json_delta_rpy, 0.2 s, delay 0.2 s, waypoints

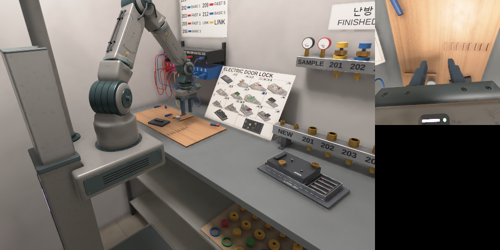R 499 149 89, -1 -1 -100, -99 -12 1, 42. Base. Camera -220 -750 511, 57 72 -40, 77 -64 -5

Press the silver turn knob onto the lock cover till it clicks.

{"arm": {"position": {"x": 7.2, "y": 92.1, "z": -26.2}, "rotation": {"roll": 0.2, "pitch": -0.1, "yaw": 11.9}}, "base": {"forward": -0.2, "left": 0.0, "turn_left": 0.0}}
